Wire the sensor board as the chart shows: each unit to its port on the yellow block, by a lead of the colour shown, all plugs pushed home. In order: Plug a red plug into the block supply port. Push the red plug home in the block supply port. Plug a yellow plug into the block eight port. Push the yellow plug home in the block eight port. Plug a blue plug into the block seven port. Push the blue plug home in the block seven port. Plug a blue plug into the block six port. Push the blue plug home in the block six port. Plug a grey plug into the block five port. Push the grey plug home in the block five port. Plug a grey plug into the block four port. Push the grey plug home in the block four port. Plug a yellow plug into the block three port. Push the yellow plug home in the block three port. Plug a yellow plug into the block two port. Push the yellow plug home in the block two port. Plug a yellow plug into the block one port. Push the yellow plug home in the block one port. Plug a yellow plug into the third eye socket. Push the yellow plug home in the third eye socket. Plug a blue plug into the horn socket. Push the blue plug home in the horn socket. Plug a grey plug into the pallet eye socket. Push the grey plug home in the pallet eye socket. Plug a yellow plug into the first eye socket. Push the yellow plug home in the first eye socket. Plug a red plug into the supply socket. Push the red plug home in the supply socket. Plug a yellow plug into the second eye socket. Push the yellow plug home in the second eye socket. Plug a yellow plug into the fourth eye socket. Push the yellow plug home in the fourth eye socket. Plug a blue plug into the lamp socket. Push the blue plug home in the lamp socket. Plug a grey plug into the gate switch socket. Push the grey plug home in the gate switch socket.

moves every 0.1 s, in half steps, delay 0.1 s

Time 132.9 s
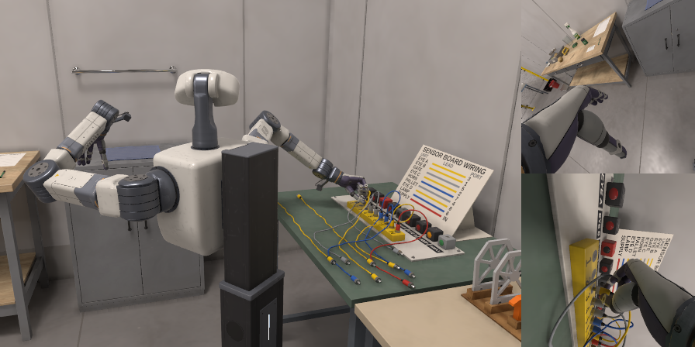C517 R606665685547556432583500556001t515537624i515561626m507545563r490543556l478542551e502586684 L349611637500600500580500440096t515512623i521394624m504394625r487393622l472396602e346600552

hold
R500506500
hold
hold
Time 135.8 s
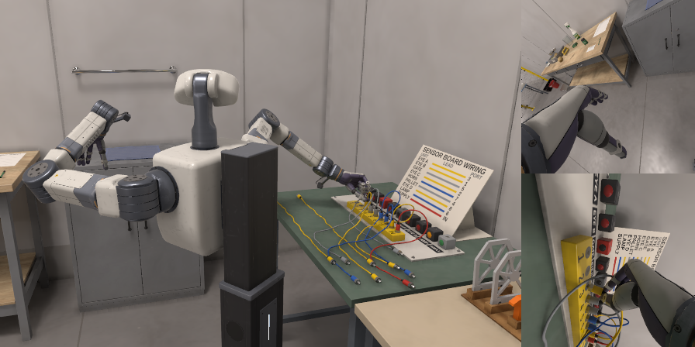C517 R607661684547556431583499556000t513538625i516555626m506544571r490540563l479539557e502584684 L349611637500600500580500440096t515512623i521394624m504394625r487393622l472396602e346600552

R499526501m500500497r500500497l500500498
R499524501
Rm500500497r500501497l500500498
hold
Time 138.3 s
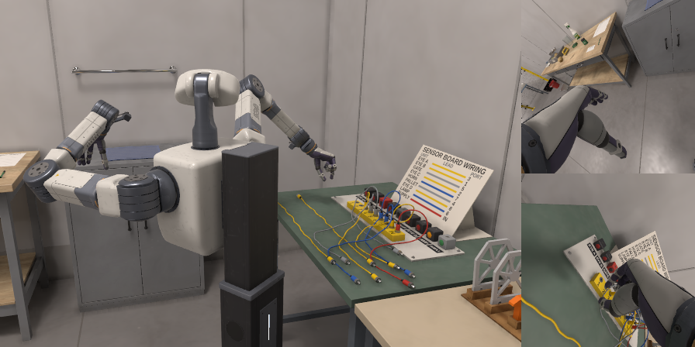C517 R568645708521594474589493546011t515528624i515566625m506543574r490540566l479539559e485549671 L350611637500600500580500440096t515512623i521394624m504394625r487393622l472396602e346600552

R426514530535506516500
R426516530534506514500
R426516530532506516500
R426520530534506517500
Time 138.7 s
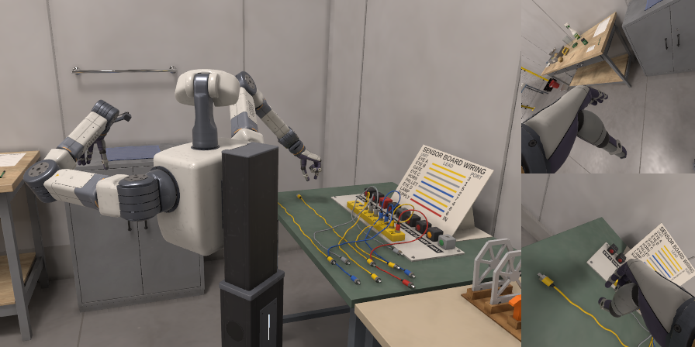C517 R551648716509600498591492540011t515528624i515566625m506543574r490540566l479539559e477547668 L350611637500600500580500440096t515512623i521394624m504394625r487393622l472396602e346600552

R426522530534506517500
R428524529535506516500
R428530529535506516500
R432538528534504517500
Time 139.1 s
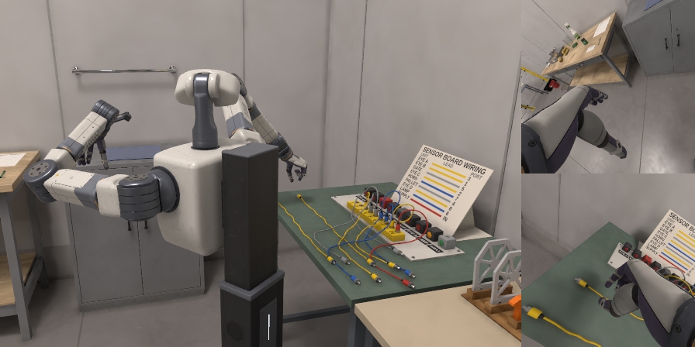C517 R535652724498597523594494534011t515528624i515566625m506543574r490540566l479539559e468549668 L350611637500600500580500440096t515512623i521394624m504394625r487393622l472396602e346600552

R432542528534504517500e463542514
R436548526535506516500e462552515
R440550525532506516500e460560517
R450548521527504513500e467558515
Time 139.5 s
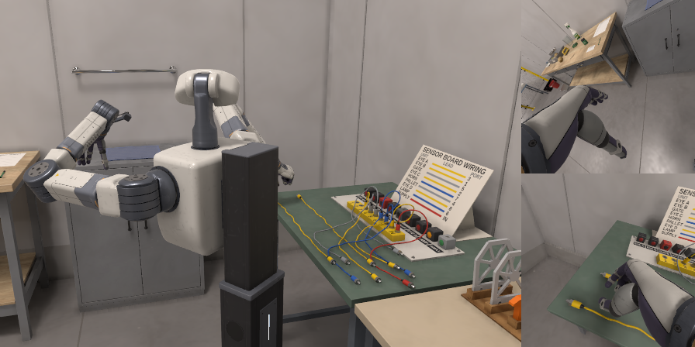C517 R520661731488587548596497529011t515528624i515566625m506543574r490540566l479539559e459558671 L350611637500600500580500440096t515512623i521394624m504394625r487393622l472396602e346600552

R460540517518502510500
R480524508
R494508503503500500500
hold
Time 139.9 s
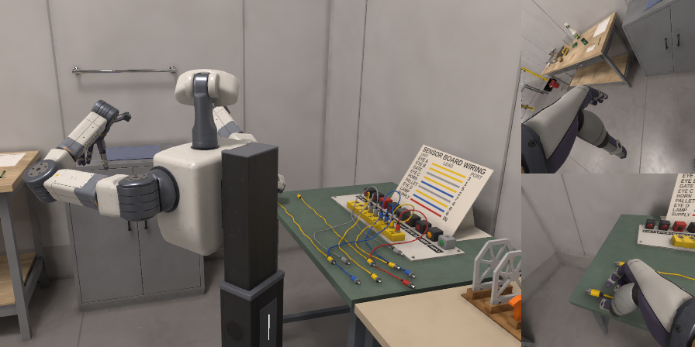C517 R512669735484579559596500526011t515528624i515566625m506543574r490540566l479539559e454568673 L349611638500600500580500440096t515512623i521394624m504394625r487393622l472396602e346600552

R499500499500500500500
hold
R501500499
hold
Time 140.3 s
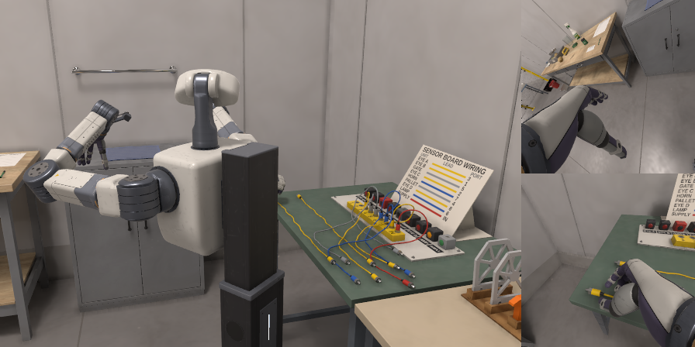C517 R512669734484579560596500526011t515528624i515566625m506543574r490540566l479539559e453569673 L350611637500600500580500440096t515512623i521394624m504394625r487393622l472396602e346600552

hold
hold
R501508513
R503518525500498500500
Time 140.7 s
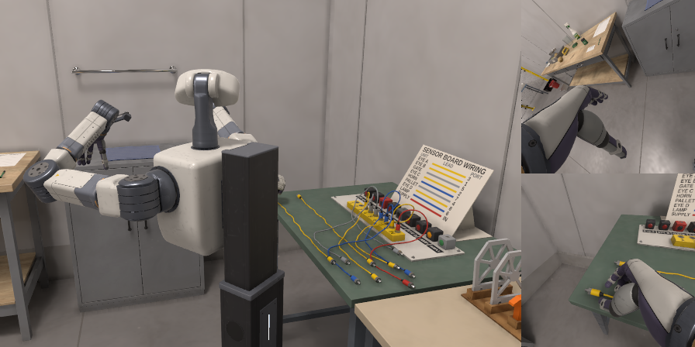C517 R512669735484579560596500526011t515528624i515566625m506543574r490540566l479539559e453569673 L350611637500600500580500440096t515512623i521394624m504394625r487393622l472396602e346600552

R504524530500496500500
R504526527
R503524520500498500500
R501524513500498500500
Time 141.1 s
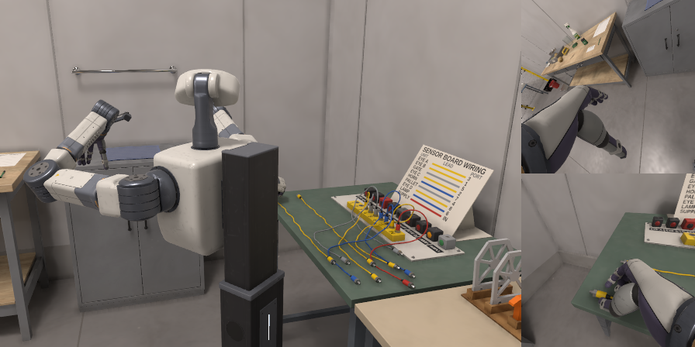C517 R513674740483579559596500528011t515528624i515566625m506543574r490540566l479539559e455574676 L350611638500600500580500440096t515512623i521394624m504394625r487393622l472396602e346600552

R500520506
R500514503
R499508501
hold
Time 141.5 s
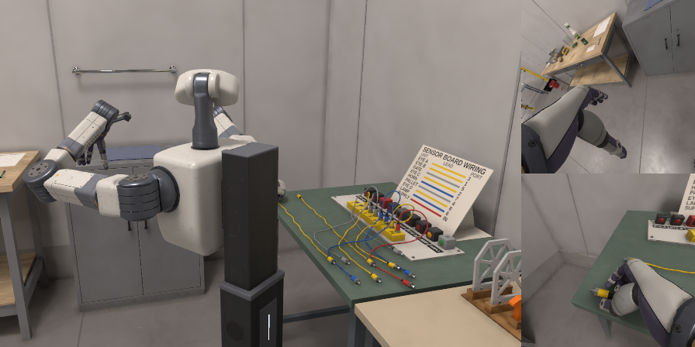C517 R513677742482578559596500529011t516529624i515566625m506543574r490540566l479539559e455578677 L350611637500600500580500440096t515512623i521394624m504394625r487393622l472396602e346600552

Rt499499500
hold
Rt499504500i500497500
hold
Ri500497500
Rt498504500i500496500
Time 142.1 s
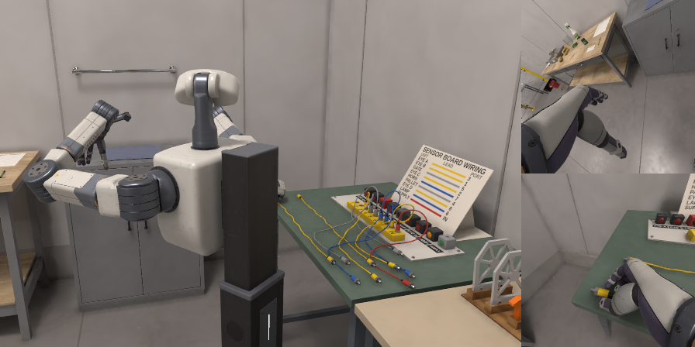C517 R512677742482578559596500529008t516531624i515564625m506543574r490540566l479539559e455578677 L350611637500600500580500440096t515512623i521394624m504394625r487393622l472396602e346600552

Rt498504500
Rt498505500i500496500
Rt498501499i500499500
Rt499507497i501494498m500500499r500500499
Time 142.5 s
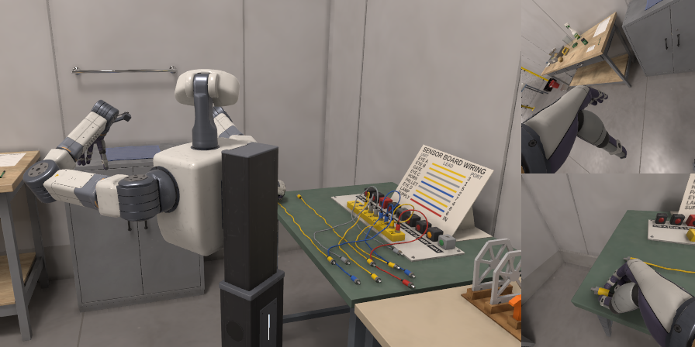C517 R512677742482578560596500529004t517533625i515561625m506543574r490540566l479539559e455578677 L349611637500600500580500440096t515512623i521394624m504394625r487393622l472396602e346600552

Rt500514495i502488496m500500497r500500497l500500497
Rt501518494i503483494l501500497
Rt500517494m500500497r500500497
R501500499m500500497r500500497l501501498
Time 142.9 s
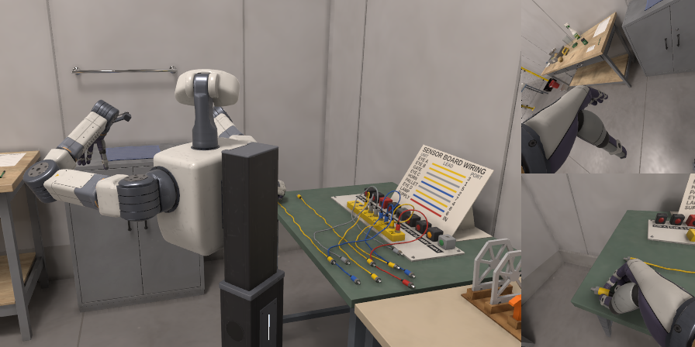C517 R513678742482578559596500529002t517535624i516560625m506544572r490540563l479539557e455578677 L350611637500600500580500440096t515512623i521394624m504394625r487393622l472396602e346600552

R504488499m500500497l500500498
R508470500t500514495i502487495m500500497r500500497l500500498
R513448499492498497500t501508498i501492497m500500497r500500497l500500498e517444489
R518434496483496491500t501506498i501494498m500500497l500501498e519428482
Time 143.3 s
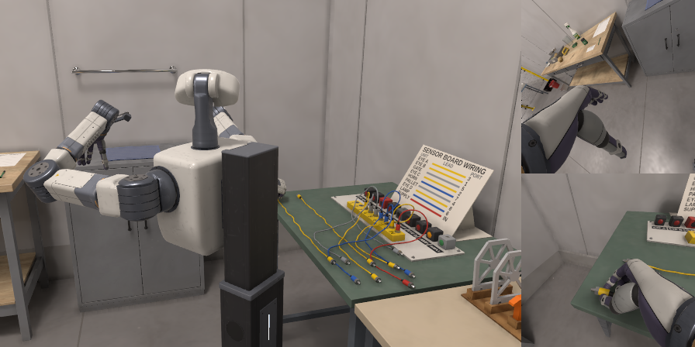C517 R513675742482579559596500529002t516535624i516560625m507544568r490540560l479540555e456575677 L350611638500600500580500440096t515512623i521394624m504394625r487393622l472396602e346600552

R527424490475496488500m500500497r500501498l500501498e520420475
R533420485469496486500m500500497e523420469
R544424474466496483500m500501498l500501499e530424468
R551436464466494483500t500508498i500492498r499501499l500501499
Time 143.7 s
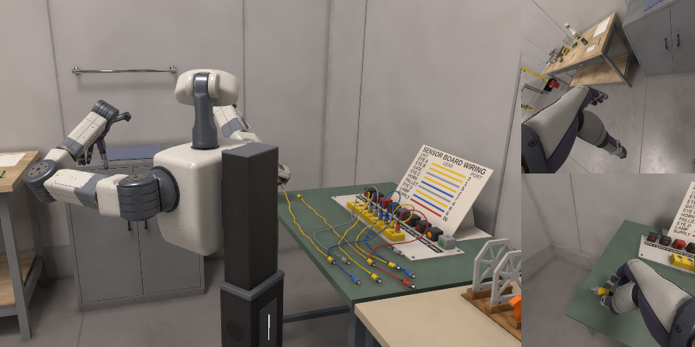C517 R519660739487589544595498532003t516535624i516560625m507544564r490541558l478541552e461559672 L350611637500600500580500440096t515512623i521394624m504394625r487393622l472396602e346600552

R556450454468494484500t500507498i500493498
R560464447468494484500r499501499
R561476443466496483500r500501499
R561484443466496483500
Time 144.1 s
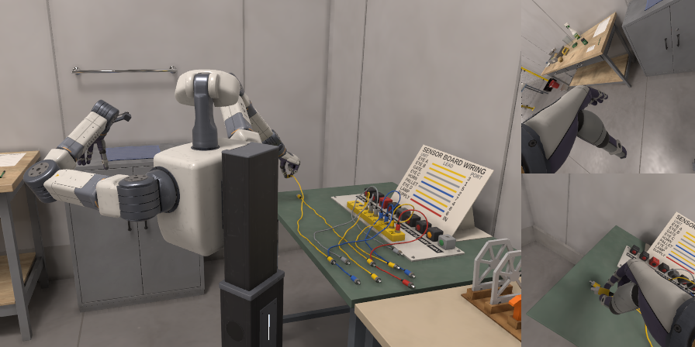C517 R531649729497598521593495537003t516535624i515561625m507545563r490542557l478542551e468547666 L350611637500600500580500440096t515512623i521394624m504394625r487393622l472396602e346600552

R563486441466494483500
R564488440466494483500
R567490443466496483500t501508498i501491497
R568492447466496483500i501492497
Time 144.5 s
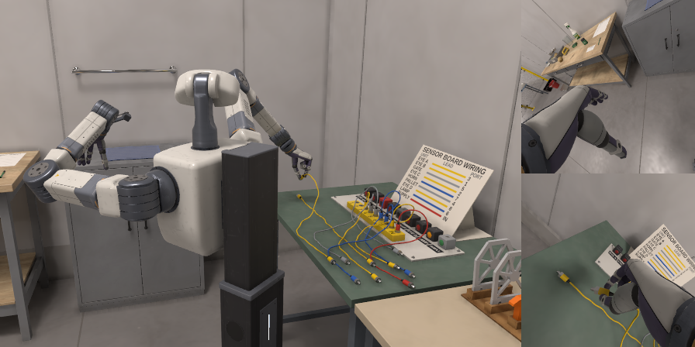C517 R547645713511599493590493543003t516535624i515561625m507545563r490542556l478542551e474544666 L350611637500600500580500440096t515512623i521394624m504394625r487393622l472396602e346600552

R573494454465494484500
R577498458466494486500t501510497i501491497
R582502464466496483500t501508498i501493498m500500499
R585504470466494483500t501510497i501491497
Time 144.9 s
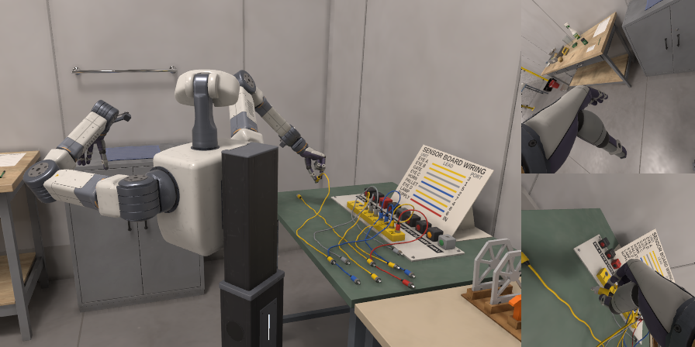C517 R561644703521594472588494547003t516535624i516560625m507545563r490542556l478542551e479546668 L349611637500600500580500440096t515512623i521394624m504394625r487393622l472396602e346600552

R588506478466494483500t501511497i502489497
R588508484468494484500t501513496i502487496e536556537
R589512488466494483500t501514495i502485495e538566539
R586518491468494481500t501516494i503484494e542568534
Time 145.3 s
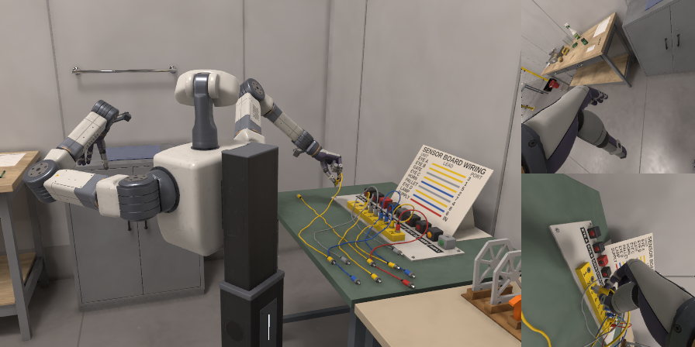C517 R580645697533581451585496552002t517535624i516560625m507545562r490542556l478542551e487555675 L350611637500600500580500440096t515512623i521394624m504394625r487393622l472396602e346600552

R583530494469494483500e546578533
R575540494470496484500e545582529
R557546495476496487500
R538546496486496491500
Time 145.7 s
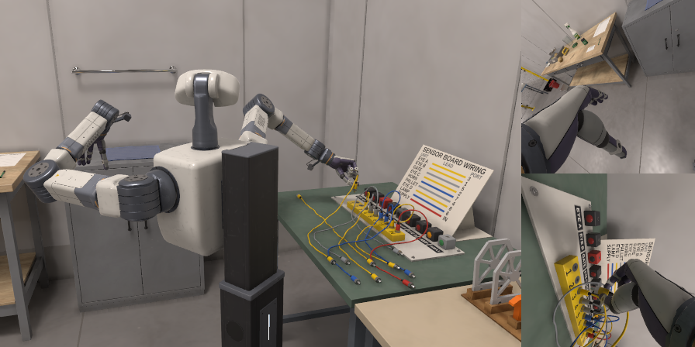C517 R598650695544563435583499556002t517536624i516560625m507545562r490542556l478542551e497571681 L350611637500600500580500440096t515512623i521394624m504394625r487393622l472396602e346600552

R518538499t501513495i502485494r500501499
R507528499499500499500t501512496i501487495
R503514500t500507498i500493497
Rt499507498i501494498
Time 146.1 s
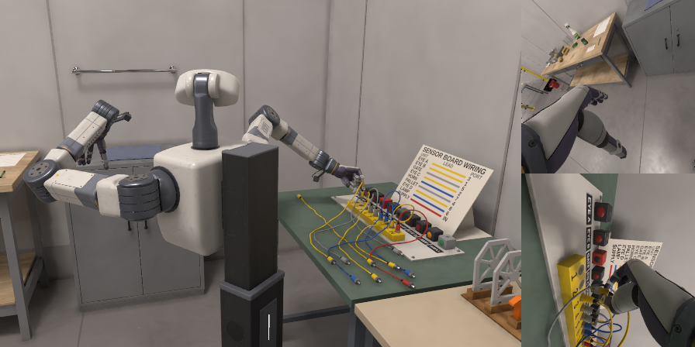C517 R604658694547556432582500557002t517535624i516560625m507545562r490543556l478542551e502580684 L350611637500600500580500440096t515512623i521394624m504394625r487393622l472396602e346600552

hold
Rm500500501
hold
hold
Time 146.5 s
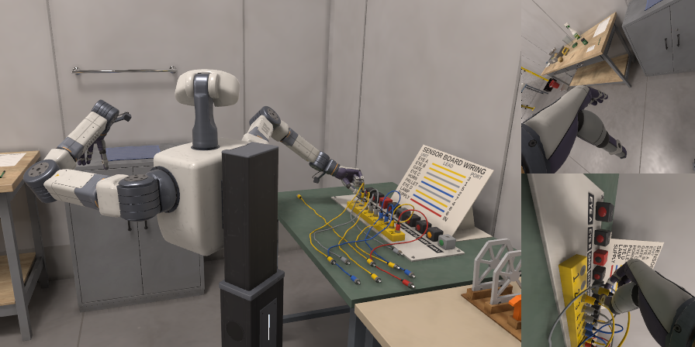C517 R604659694547556432582500557003t516535624i516560625m507545563r490543556l478542551e502581684 L350611637500600500580500440096t515512623i521394624m504394625r487393622l472396602e346600552

hold
R500508500
R500516500
R500520500
R501518501
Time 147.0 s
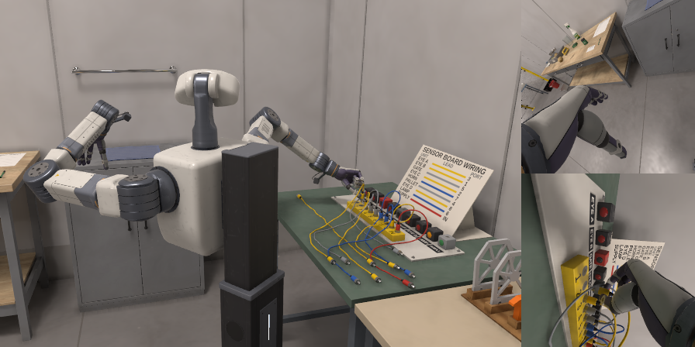C517 R604661694547556432582500557003t516535624i516560625m507545563r490543556l478542551e502583684 L350611637500600500580500440096t515512623i521394624m504394625r487393622l472396602e346600552

R500514500
R500512500
R500510500
R500508500
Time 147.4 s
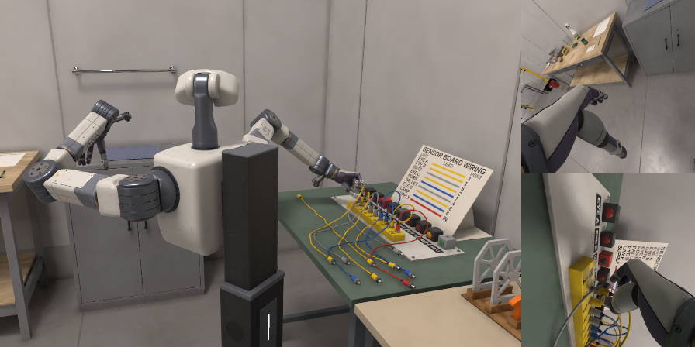C517 R604664694547556432582500557003t516535624i516561625m507545563r490543556l478542551e503585684 L350611637500600500580500440096t515512623i521394624m504394625r487393622l472396602e346600552

hold
Rt500508498i501492498r500500501
Rt500510497i501490497
Rt501512496i502488496
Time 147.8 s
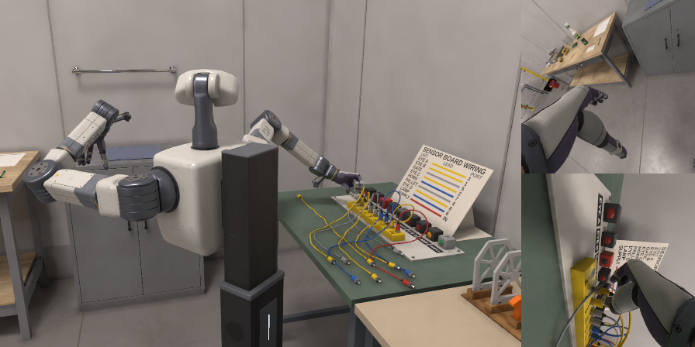C517 R604664694547556432582500557003t515535624i516561625m507545563r490543556l478542551e503585684 L350611637500600500580500440096t515512623i521394624m504394625r487393622l472396602e346600552

Rt501513496i502487496r500500499
Rt501515495i502485495
Rt501516494i502483494m500500499
hold
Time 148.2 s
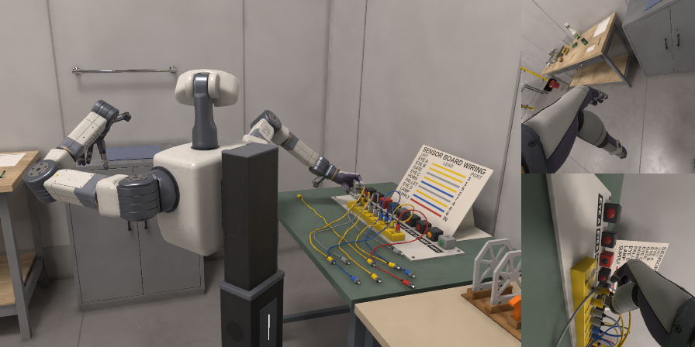C517 R604664694547556432582500557002t515536624i515561625m507545563r490543556l478542551e503585684 L350611637500600500580500440096t515512623i521394624m504394625r487393622l472396602e346600552

R500502500i503484495
R499504501t502516494i503483494
R499508501
R500510500
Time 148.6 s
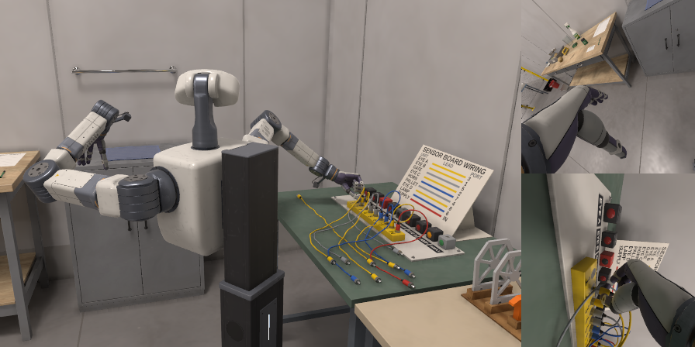C517 R604664695547556432582500557001t515537624i516561625m507545562r490543556l478542551e503585684 L350611637500600500580500440096t515512623i521394624m504394625r487393622l472396602e346600552

R500508500
R500506500
R500506500
hold
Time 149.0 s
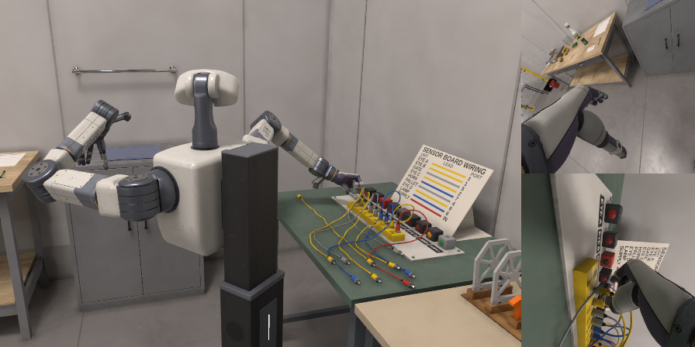C517 R604665695547556432582499557001t515537624i515561625m507545562r490543556l478542551e503586684 L349611637500600500580500440096t515512623i521394624m504394625r487393622l472396602e346600552

hold
R500504500t502514495i503484494m500500501r500500501
R500502500t501505498i501492497m500500502r500499504l501499503
R500492497t501496500i500501499m500499507r500497508l501498507
R501484496t500493501i499504500m499499510r500498505l500498505
R501476496t499493501
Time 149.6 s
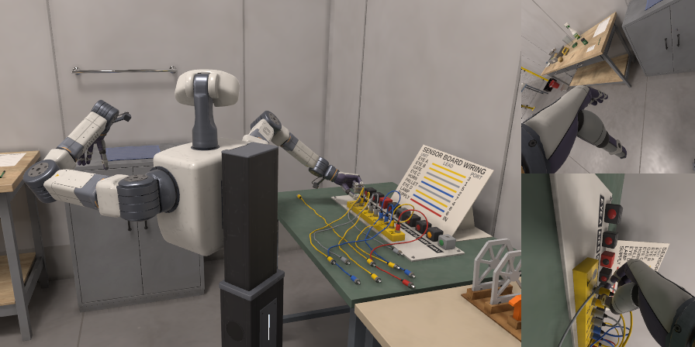C517 R604665694547556432582500557003t516535624i515561625m507544565r490541560l479540554e503585684 L350611637500600500580500440096t515512623i521394624m504394625r487393622l472396602e346600552

R500478497r500500502l500500502
R501486499t500498500m500500502
Rm500500502r500500502
Rr500500502l500500501
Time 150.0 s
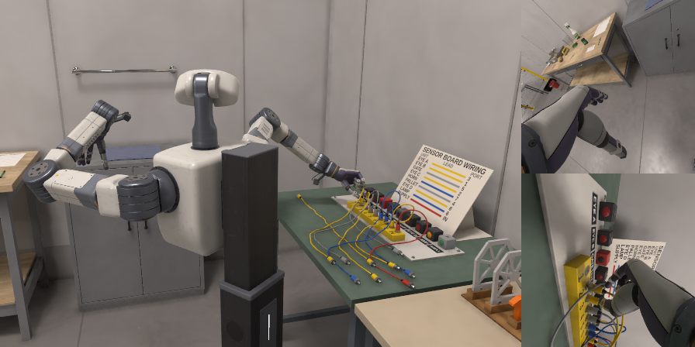C517 R604661694547556432582500557011t515528625i515565625m506543573r490540564l478539558e502582684 L349611637500600500580500440096t515512623i521394624m504394625r487393622l472396602e346600552

hold
hold
R499500499t500505500i500496500
R499502496
Rt500505500i501496500
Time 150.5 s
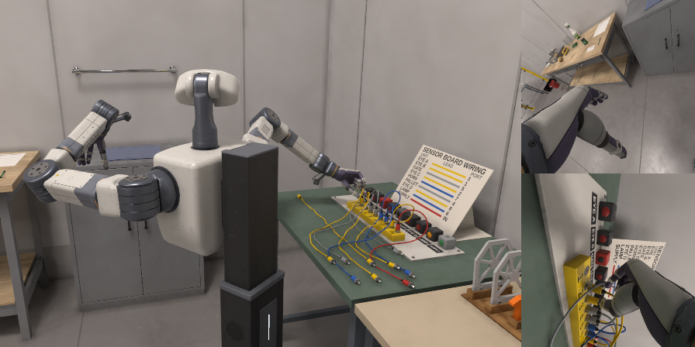C517 R604661694547556432582500557010t515529624i515565625m506543574r490540566l478539559e502582684 L350611637500600500580500440096t515512623i521394624m504394625r487393622l472396602e346600552

Rt500504500i501495500
R500502503t500504500
R500506503t500504500i500496500
R500510503t500504500i500499500
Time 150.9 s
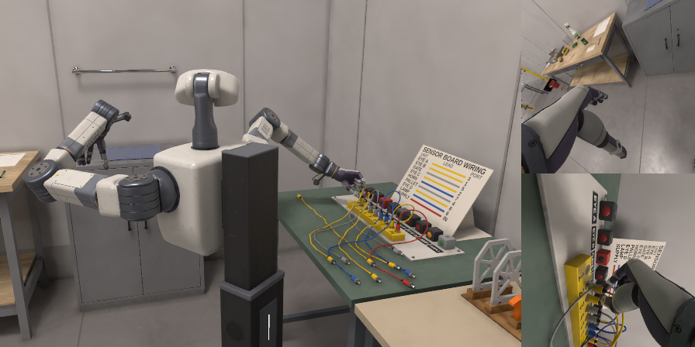C517 R604661694547556432582500557001t515535624i516559626m506543574r490540566l478539559e502583684 L350611637500600500580500440096t515512623i521394624m504394625r487393622l472396602e346600552

R500512503t500504500
R500516503t501506498i501493498m500500499
R499518501t502507497i502490497m500500497r500500498l501500498
R500520500r500500497
